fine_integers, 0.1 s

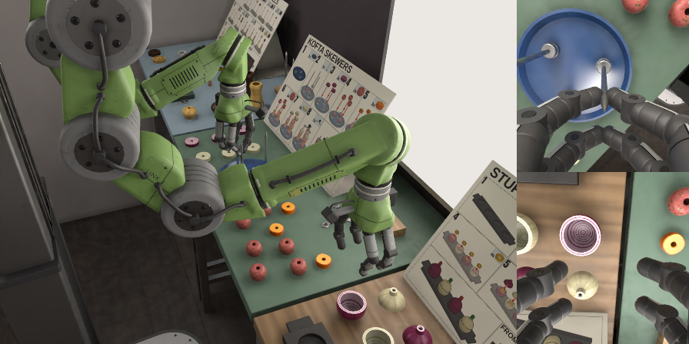R 448 -289 130, 0 0 -100, 0 100 0, 56, tips 18 -36 147, 18 36 147, -18 36 147, -18 -36 146. L 371 139 134, 0 0 -100, -85 -52 0, 0, tips 18 9 146, 18 -7 146, -18 -4 146, -18 6 146. Base. Camera 11 -794 795, 33 73 -59, 91 -42 -1
44771,-28850,13029,-63,-31400,-21,5564,1795,-3571,14656,1842,3594,14709,-1842,3590,14687,-1842,-3564,14643,37103,13869,13385,-27369,15350,35,8,1840,882,14604,1842,-727,14597,-1842,-437,14576,-1842,586,14555,0,0,0

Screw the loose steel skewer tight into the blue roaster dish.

44762,-28852,13034,-63,-31398,-29,5564,1795,-3555,14654,1842,3563,14705,-1842,3544,14695,-1842,-3541,14660,37647,14094,13432,-24115,20083,39,0,1839,-633,13841,1842,1391,13383,-1842,1699,13322,-1842,-1402,13405,10,-13,-1
